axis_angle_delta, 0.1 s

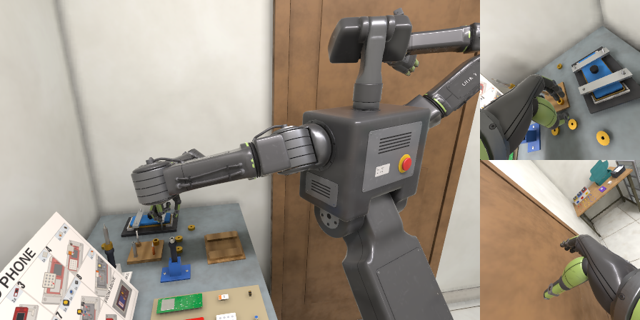R 216 -383 585, 82 -55 -14, -57 -80 -20, 96, tips 15 -12 123, 21 106 124, 4 106 125, -13 107 122, -28 104 102. L 438 425 91, 0 2 -100, -22 -98 -2, 34, tips 14 -23 124, 23 -71 125, 6 -72 125, -10 -42 60, -22 -41 56. Base. Camera -447 625 578, 83 -46 -32, -49 -87 -2

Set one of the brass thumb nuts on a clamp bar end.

right position: 0.0 0.0 0.0; rotation: -0.25 0.96 0.14 0.1
left position: -5.4 -0.1 -0.3; rotation: -0.06 0.06 1.00 9.0; gripper: 3.5; thumb: 0.1 0.1 0.0; index: 0.0 0.0 0.0; middle: 0.0 0.0 0.0; ring: 0.0 0.2 0.4; little: 0.1 0.0 0.2
base: 0.0 0.0 0.0
